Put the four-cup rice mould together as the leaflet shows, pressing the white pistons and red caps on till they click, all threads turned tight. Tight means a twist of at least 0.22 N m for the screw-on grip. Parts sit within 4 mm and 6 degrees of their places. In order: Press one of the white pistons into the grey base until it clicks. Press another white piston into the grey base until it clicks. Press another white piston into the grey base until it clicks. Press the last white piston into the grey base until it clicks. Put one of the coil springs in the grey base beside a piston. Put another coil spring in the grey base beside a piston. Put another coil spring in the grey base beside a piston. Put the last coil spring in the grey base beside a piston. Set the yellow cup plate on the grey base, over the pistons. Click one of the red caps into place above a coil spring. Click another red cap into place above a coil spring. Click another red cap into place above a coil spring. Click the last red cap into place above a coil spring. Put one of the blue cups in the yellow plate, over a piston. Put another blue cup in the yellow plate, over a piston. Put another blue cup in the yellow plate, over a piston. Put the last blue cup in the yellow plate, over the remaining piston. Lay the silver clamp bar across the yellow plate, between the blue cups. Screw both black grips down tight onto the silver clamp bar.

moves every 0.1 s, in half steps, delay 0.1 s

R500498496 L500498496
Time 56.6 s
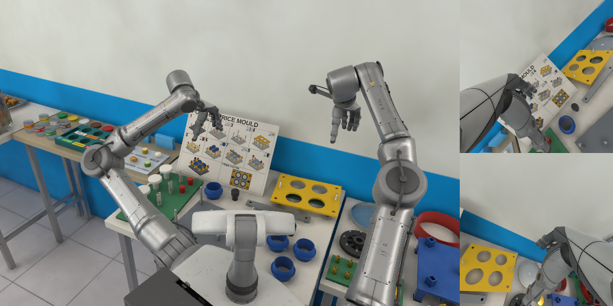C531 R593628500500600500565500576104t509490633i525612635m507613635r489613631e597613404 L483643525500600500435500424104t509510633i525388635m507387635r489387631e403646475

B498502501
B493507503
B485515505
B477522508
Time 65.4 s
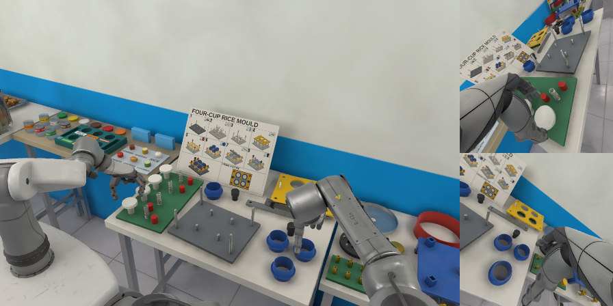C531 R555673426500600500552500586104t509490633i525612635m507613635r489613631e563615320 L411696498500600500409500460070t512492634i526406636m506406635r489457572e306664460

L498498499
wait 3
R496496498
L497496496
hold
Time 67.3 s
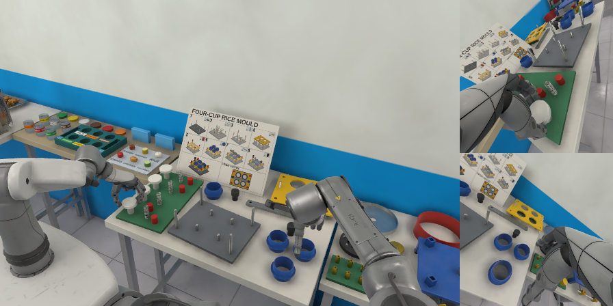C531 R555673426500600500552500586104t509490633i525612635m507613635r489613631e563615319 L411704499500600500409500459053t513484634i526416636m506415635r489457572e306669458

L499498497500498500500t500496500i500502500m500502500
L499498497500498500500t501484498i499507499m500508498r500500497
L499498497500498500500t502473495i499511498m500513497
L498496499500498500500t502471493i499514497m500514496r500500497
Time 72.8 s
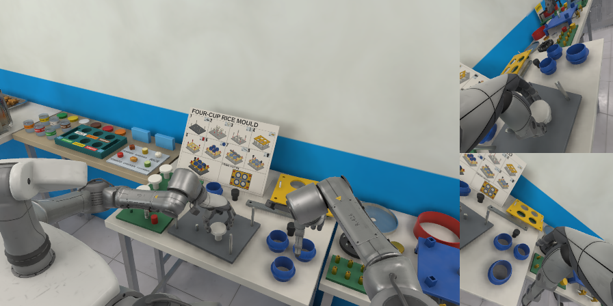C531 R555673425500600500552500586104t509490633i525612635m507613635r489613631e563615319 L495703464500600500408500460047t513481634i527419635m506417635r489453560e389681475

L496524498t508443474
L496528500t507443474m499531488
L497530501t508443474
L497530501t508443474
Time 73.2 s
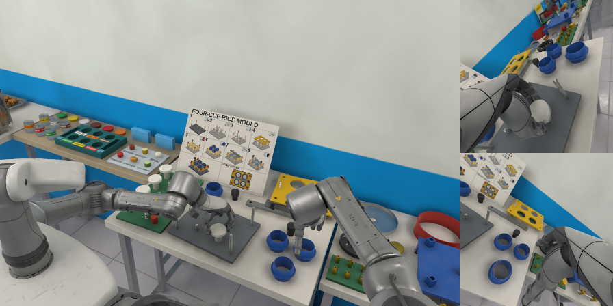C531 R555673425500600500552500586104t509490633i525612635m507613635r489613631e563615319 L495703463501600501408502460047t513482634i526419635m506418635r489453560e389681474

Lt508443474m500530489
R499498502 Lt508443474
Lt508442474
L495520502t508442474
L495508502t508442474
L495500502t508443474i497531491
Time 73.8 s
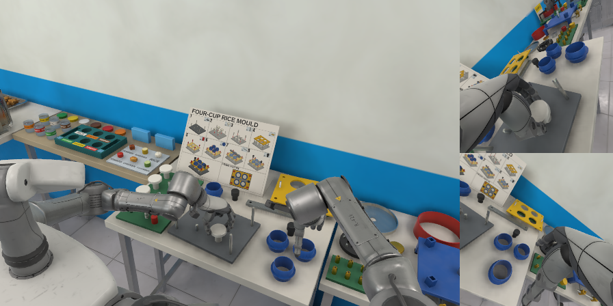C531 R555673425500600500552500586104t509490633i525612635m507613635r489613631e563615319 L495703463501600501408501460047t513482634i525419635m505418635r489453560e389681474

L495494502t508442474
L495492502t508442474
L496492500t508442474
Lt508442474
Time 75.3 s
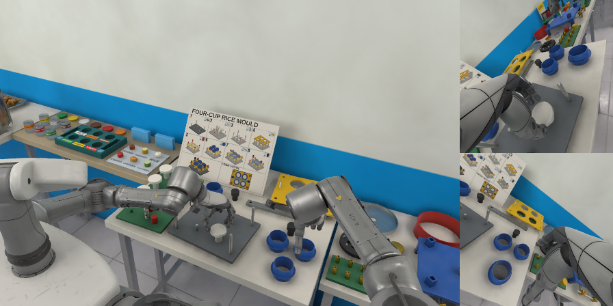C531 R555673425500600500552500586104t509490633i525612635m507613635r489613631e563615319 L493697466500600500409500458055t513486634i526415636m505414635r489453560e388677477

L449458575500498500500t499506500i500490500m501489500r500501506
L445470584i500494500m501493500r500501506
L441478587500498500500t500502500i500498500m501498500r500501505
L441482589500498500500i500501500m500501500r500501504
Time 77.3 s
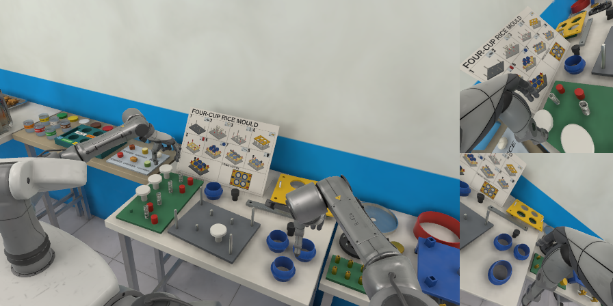C531 R555673426500600500552500586104t509490633i525612635m507613635r489613631e563615319 L437693555500600499412500453071t512492634i526405636m507405635r489456571e353660483

hold
L499500497
L499498497
hold
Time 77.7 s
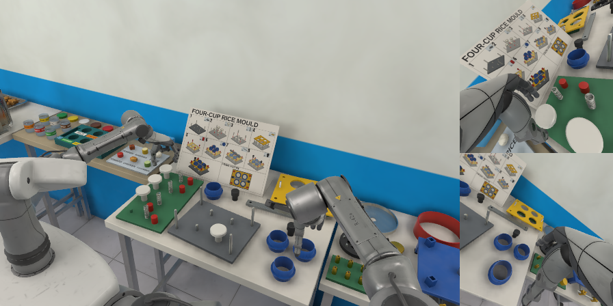C531 R555673426500600500552500586104t509490633i525612635m507613635r489613631e563615319 L436696557500600500412500452071t512492634i526405636m507405635r489456571e354661483

hold
hold
L500498496
hold
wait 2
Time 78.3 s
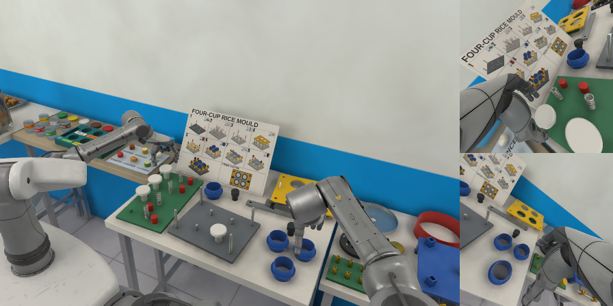C531 R555673426500600500552500586104t509490633i525612635m507613635r489613631e563615319 L436696557500600500412500452071t512492634i526405636m507405635r489456571e354661483

L501512498
L501526498t500498500m500502500
L501532498t501495500i500504500m500505500
L499524497t501495500m500505500
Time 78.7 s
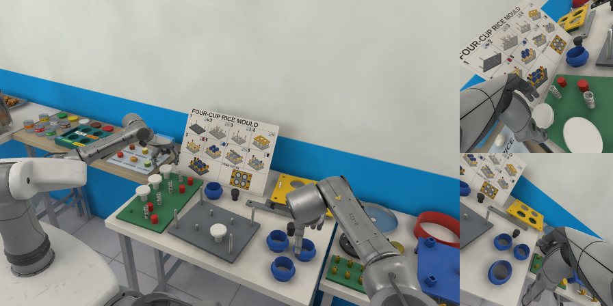C531 R555673426500600500552500586104t509490633i525612635m507613635r489613631e563615319 L436701557500600500412500452068t512491634i526406636m507407635r489456571e354663483

L499518497t501495500m500505500
L499512497t501495500i500504500m500505500
Li500504500m500505500
L498500499500498500500t501496500i500504500m500505500
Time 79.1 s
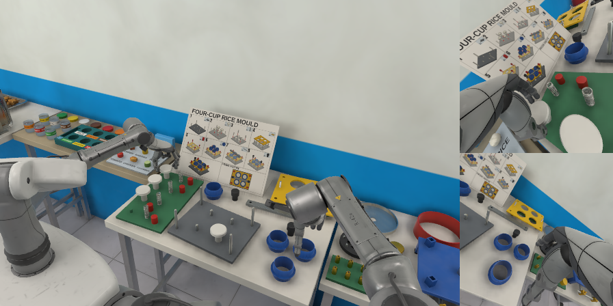C531 R555673426500600500552500586104t509490633i525612635m507613635r489613631e563615319 L436704557500600500412500452057t513485634i526411636m507413635r489456571e354664482

Lt501496501i500505500m500505500
L497498496500498500500t500501500i500505500m500500499
L497498496500496500500i500505500m500499500
Li500506500
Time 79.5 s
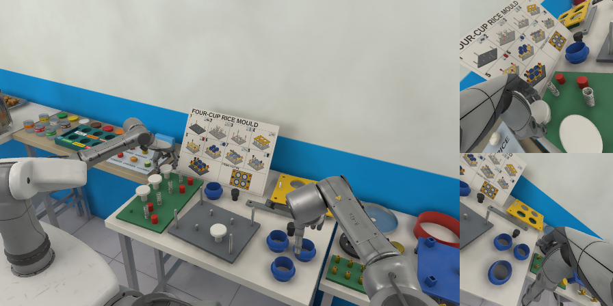C531 R555673426500600500552500586104t509490633i525612635m507613635r489613631e563615319 L436704557500600500413500450054t513485634i526417636m507414635r489456571e354665482

Lt501492499i500503499m500504499
L498496499500498500500t502480498i499506499m500509498r500500497
L498480499t503470494i499511497m500514496
L502460496t502471494i498514498r500500497
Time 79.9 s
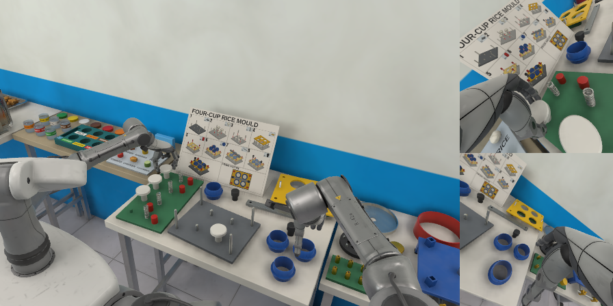C531 R555673426500600500552500586104t509490633i525612635m507613635r489613631e563615319 L436704557500600500414499449050t513483634i526417635m507416635r489456570e354665482

L508438488t502471493i498516497m499515496r500500497
L518428478t502471493r500500497
L536428458t502471493r500500497
L553438442500502500500t502471493r500500497
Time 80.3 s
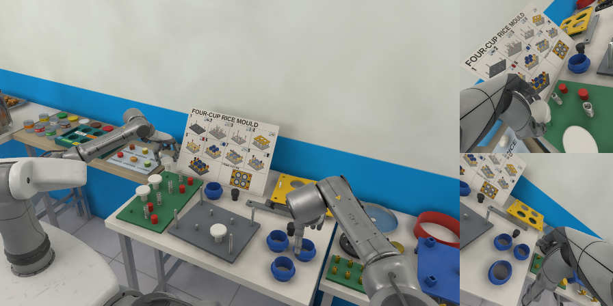C531 R555673426500600500552500586104t509490633i525612635m507613635r489613631e563615319 L439691554500600500414500449049t513482634i526418635m506416635r489456566e354660483

L565448432t502471493r500499497e523484507
L569458427t502471493r500499497
L568468424t502471493
L568474424t502471493r500499498
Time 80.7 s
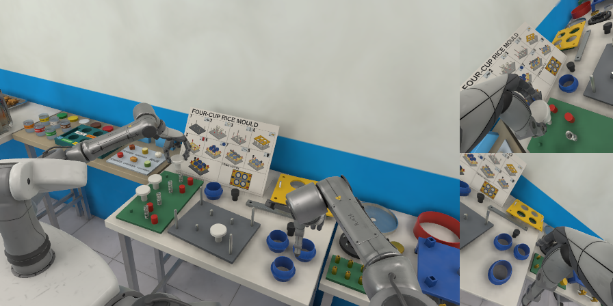C531 R555673426500600500552500586104t509490633i525612635m507613635r489613631e563615319 L455681537500600500414500450049t513482634i526418635m506416635r489455562e359657485

L571480424t502471493
L572484422500502500500t502471493r499499499
L572490422t501471493r499499499
L572494422498502499500t501471493
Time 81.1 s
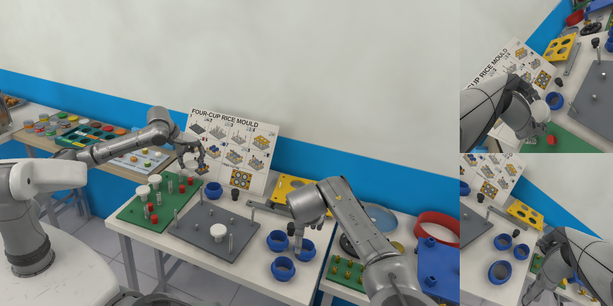C531 R555673426500600500552500586104t509490633i525612635m507613635r489613631e563615319 L471677521499600501413500450049t513482634i526418635m506416635r489454560e369658485

L572498422t501471493
L572502422t501471493
L571506424t501471493
L569512423501502498500t501471493m501515496
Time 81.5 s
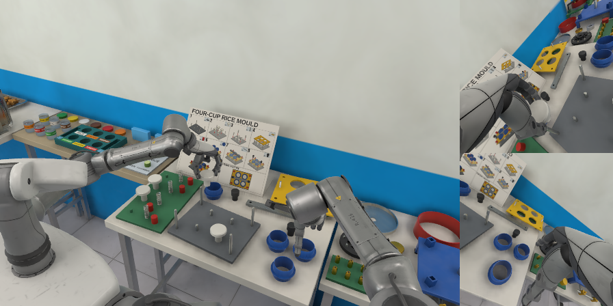C531 R555673425500600500552500586104t509490633i525612635m507613635r489613631e563615319 L487678505500600500413500451049t513482634i526418635m506416635r488454560e382660484

L568520424t501471493
L568528426t501471493
L563542431t501471493e560520478
L552554439500502500500t501471493
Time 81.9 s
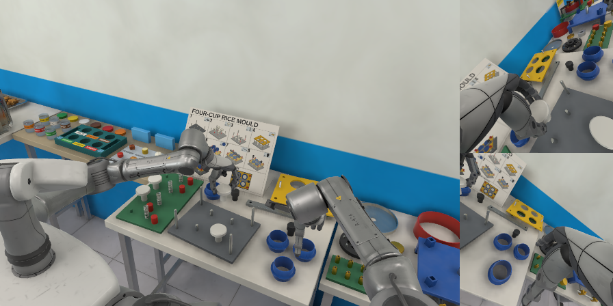C531 R555673425500600500552500586104t509490633i525612635m507613635r489613631e563615319 L502685489500600500413500451049t513482634i526418635m507416635r488454560e396664480

L533558460t501471493
L515554478t501471493
L504532493t501471493
L498512499t501471493
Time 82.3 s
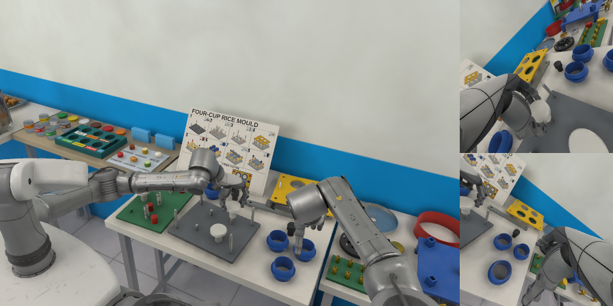C531 R555673425500600500552500586104t509490633i525612635m507613635r489613631e563615319 L507695483500600500412500452049t513482634i526418635m507416635r488454560e399669477

L498500499t501471493
Lt501471493
L496498498t501471493
Lt501471493
Lt501471493
L496502498t501471493
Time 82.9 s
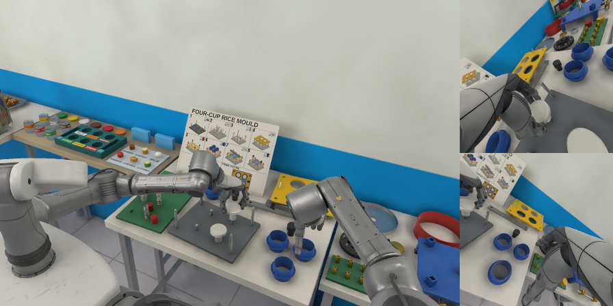C531 R555673425500600500552500586104t509490633i525612635m507613635r489613631e563615319 L507696483500600500412500452049t513482634i526418635m507416635r488454560e399671476

L495506497t501471493
L495508497t501471493
L496508500t501471493
L497508501t501471493m499515497
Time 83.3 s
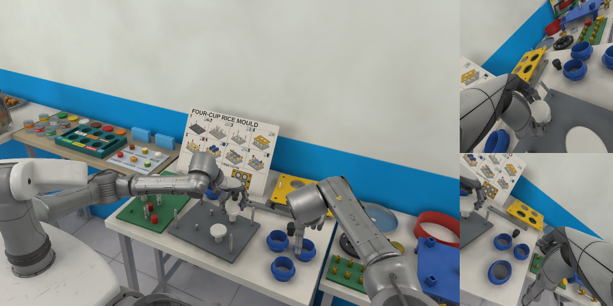C531 R555673425500600500552500586104t509490633i525612635m507613635r489613631e563615319 L507698483500600500412500452049t513482634i526418635m507416635r488454560e399672476

L498508499t501471493
L496506498t501471493
Lt501471493m500515496
Lt500471493
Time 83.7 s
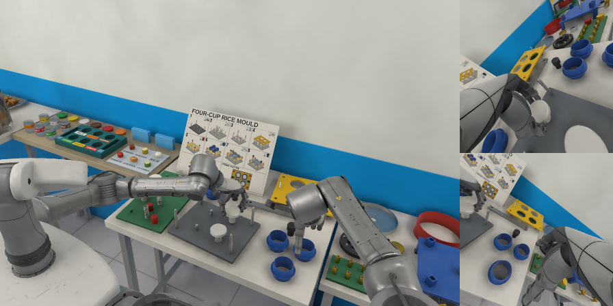C531 R555673425500600500552500586104t509490633i525612635m507613635r489613631e563615319 L507700483500600500412500452049t513482634i526418635m506416635r488454560e398673476

Lt500471493
Lt500471493
Lt500471493
Lt500471493
L496496500t500471493
Lt500471493
Lt500471493
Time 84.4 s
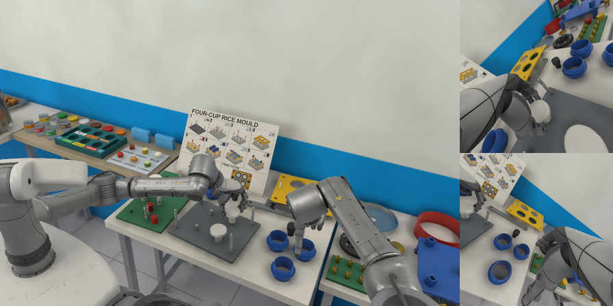C531 R555673425500600500552500586104t509490633i525612635m507613635r489613631e563615319 L507699483500600500412500452049t513482634i526418635m507416635r488454560e398673476

Lt500471493
Lt500471493
L496504498t502457486i498523494m499522493r500500501
L496516498t505446477i497530491m499528489
L498526499t505445476m499529489
L498528499t506444475i496532491m499531489
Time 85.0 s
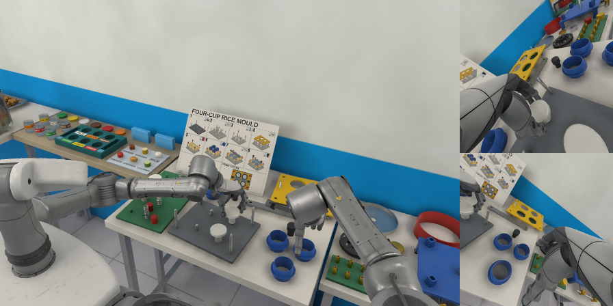C531 R555673425500600500552500586104t509490633i525612635m507613635r489613631e563615319 L507701483500600500412500452048t513481634i526418635m506416635r488454561e398674476

L496524498t506444475r500500499
L496528500t506444475
L497530501t508444474i496532490
Lt508444474
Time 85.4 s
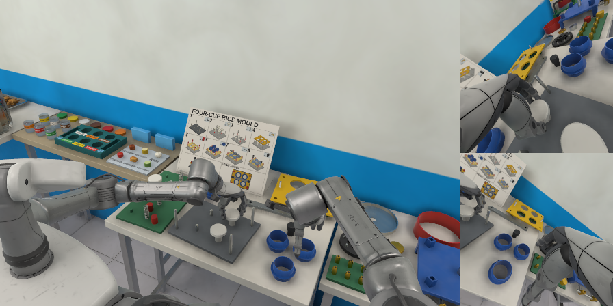C531 R555673425500600500552500586104t509490633i525612635m507613635r489613631e563615319 L507703483501600501412501452047t513481634i526418635m505417635r488454560e398675475

Lt508444474
L496528500t508443474m501530489
Lt508443475
L496520500t508443475
L496508498t508443474
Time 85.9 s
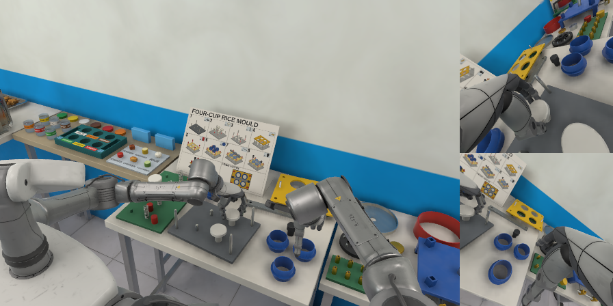C531 R555673425500600500552500586104t509490633i525612635m507613635r489613631e563615319 L507704483500600501412501452047t513481634i526418635m507417635r488454560e398675475

L495498497t508443474
L495494497t508443474
L495492497t508443474
L495490497t508443474
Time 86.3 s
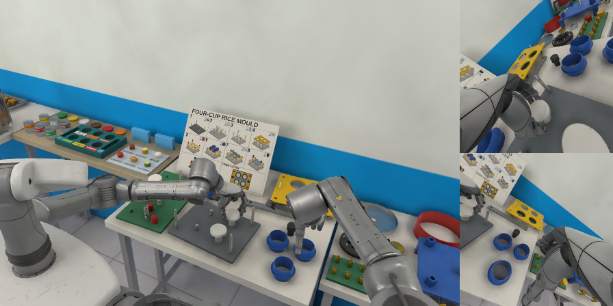C531 R555673426500600500552500586104t509490633i525612635m507613635r489613631e563615319 L507703483500600500412500452047t513481634i526418635m507417635r488454560e398675475

Lt508443474
L496492498t508443474
Lt508443474
L496494498t503468492i498516497m499516496
L496496498500498500500t500500499i500501500m500501500
Lt500501500i500499500m500499500
L496498498500498500500
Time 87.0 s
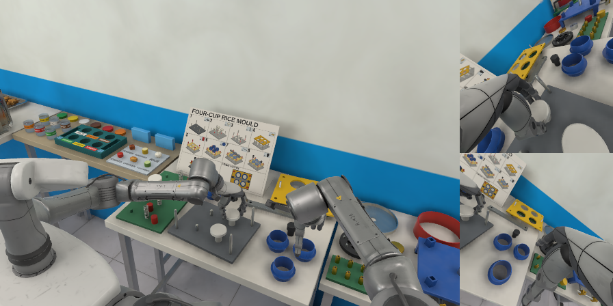C531 R555673425500600500552500586104t509490633i525612635m507613635r489613631e563615319 L507703483500600500413500451049t513482634i526417636m506416636r488454560e398675475

L496488498
L496472500t500500499i499500500m500501500
L486456506t499504500i499497500m500497500r500500501
L468448520t499508500i500493500m500493500r500502505
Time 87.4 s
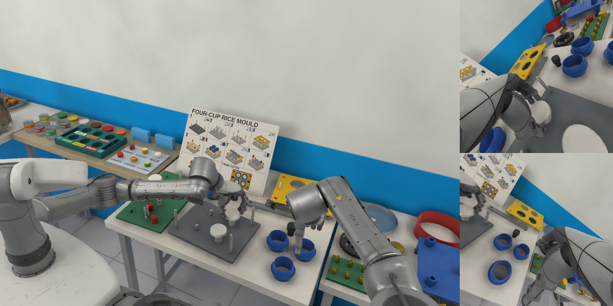C531 R555673426500600500552500586104t509490633i525612635m507613635r489613631e563615319 L506700483500600500413500451052t513483633i526416636m507415636r488454560e398673476

L447450534t499508501i500490500m500490500r501503507e459470524
L428460547t499507500i500490500m500490500r501503507
L417470555i500495500m500494500r500501506
L414480558t500501500i500499500m500499500r500500504
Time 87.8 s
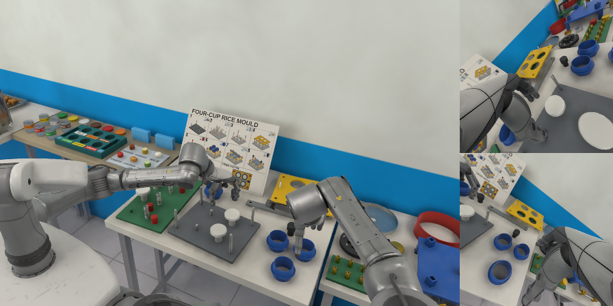C531 R555673426500600500552500586104t509490633i525612635m507613635r489613631e563615319 L494690491500600500413500451072t512492634i526405636m507403636r489457567e385668481

L414486558i500502500
L414492558m500503500r500500502
L414494558500502500500r500500501
L414498558
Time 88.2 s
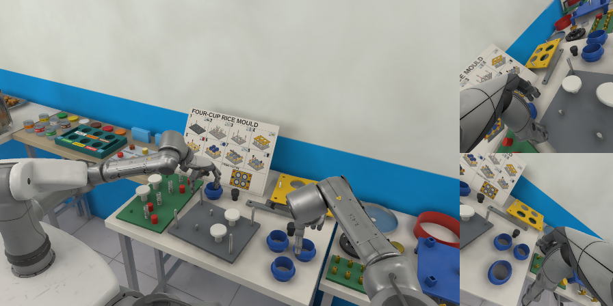C531 R555673425500600500552500586104t509490633i525612635m507613635r489613631e563615319 L479688502500600500413500451072t512493634i526405636m507404636r489457571e373667483

L414500558
L414502558
L412504557
L412506557e435484492
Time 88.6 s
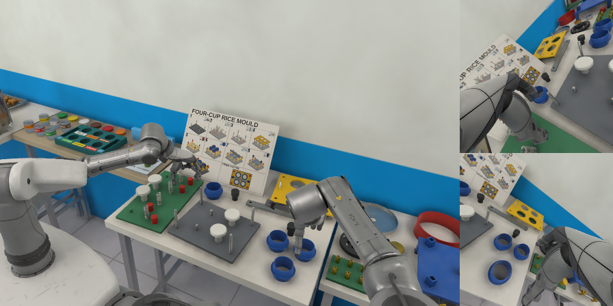C531 R555673426500600500552500586104t509490633i525612635m507613635r489613631e563615319 L458688517500600500413500452071t512492634i526406636m507405636r489457571e352665482

L414508558
L414512556
L417516555
L420520554
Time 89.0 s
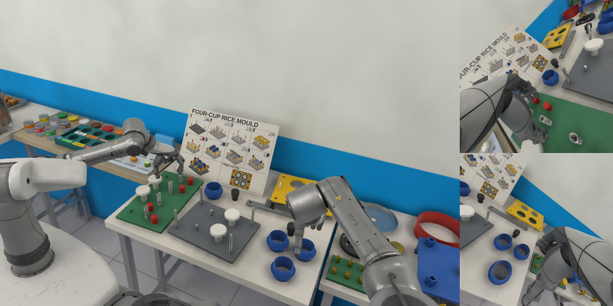C531 R555673426500600500552500586104t509490633i525612635m507613635r489613631e563615319 L440691529500600500413500451071t512492634i526406636m507405636r489457571e339662479

L433520545
L455520529
L476516513
hold
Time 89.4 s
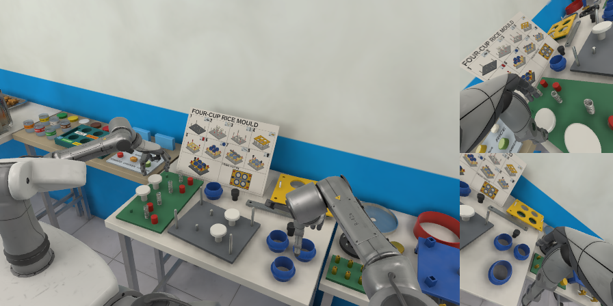C531 R555673426500600500552500586104t509490633i525612635m507613635r489613631e563615319 L428696538500600500413500451071t512492634i526406636m507405636r489457571e334662477

L498500499500502500500
hold
hold
hold
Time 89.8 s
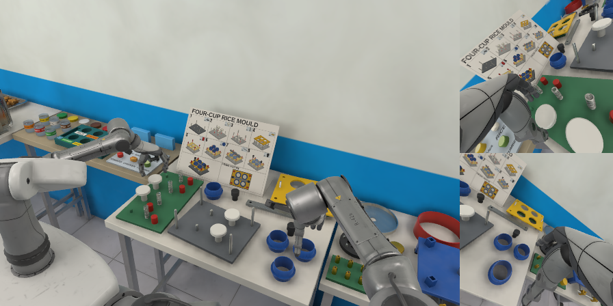C531 R555673426500600500552500586104t509490633i525612635m507613635r489613631e563615319 L427696538500600500412500452071t512492634i526406636m507405636r489457571e334662477

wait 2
L502498496
hold
L499498497
hold
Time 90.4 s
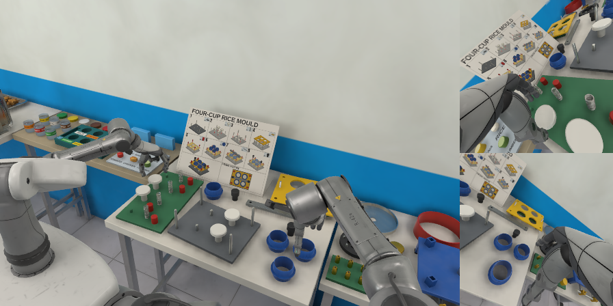C531 R555673426500600500552500586104t509490633i525612635m507613635r489613631e563615319 L428696538500600500412500452071t512492634i526406636m507405636r489457571e334662477

hold
L499512497
L501528498t500498500m500502500
L501532498t501495500i500504500m500505500
L499526497
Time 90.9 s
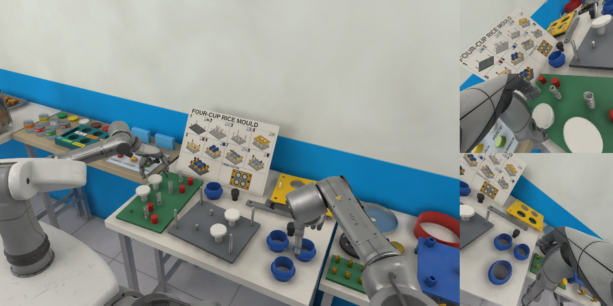C531 R555673426500600500552500586104t509490633i525612635m507613635r489613631e563615319 L428701538500600500412500452068t512491634i526407636m507407636r489457571e334665477

L496518498t501496500i500504500m500505500
L498512499t501496500i500504500m500505500
L498506499502498501500t501496500i500504500m500505500
L499500497t501496500i500505500m500505500
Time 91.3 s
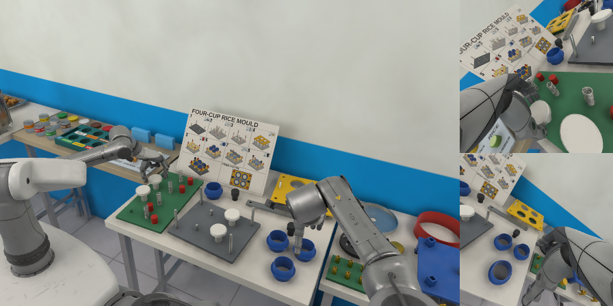C531 R555673426500600500552500586104t509490633i525612635m507613635r489613631e563615319 L428704538500600500412500452056t513485634i526412636m507414636r489457571e334666476

L499498497500498500500t501496500i500505499m500506499
L498498499500498500500t500501500i500505500m500501500
L498498499500498500500i500505500
L499498497500498500500t500495500i500501500m500503499
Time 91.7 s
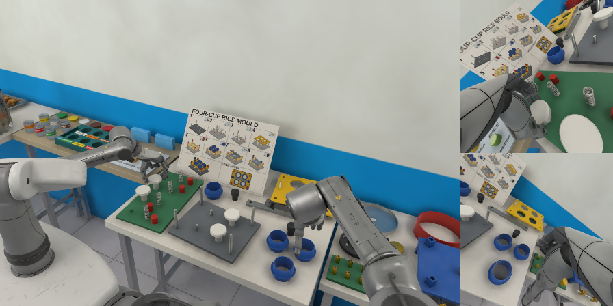C531 R555673426500600500552500586104t509490633i525612635m507613635r489613631e563615319 L428704538500600500413500451053t513485634i526417635m507416636r489457571e334666476

L499498497500496500500t501483498i499505499m500508498r500499498
Lt502472495i499510498m500513497r500500497
L499498497500498500500t502470493i499513497m500514496r500500497
L499494497t502470493i499515497m500516496r500500497
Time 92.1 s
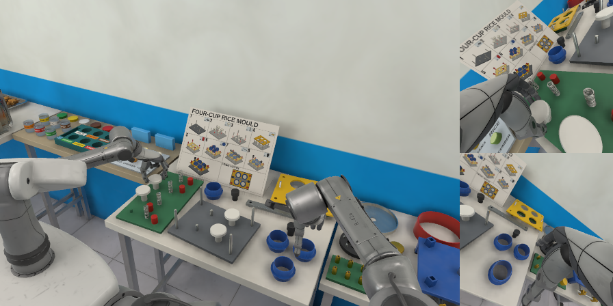C531 R555673426500600500552500586104t509490633i525612635m507613635r489613631e563615319 L428704538500600500414500449049t513482634i526417635m507417635r489457569e334667476

L498480499t502471493r500500497
L501462498t502471494r500500497
L512448488t502471494r500499497
L527440477t502471493r500499497
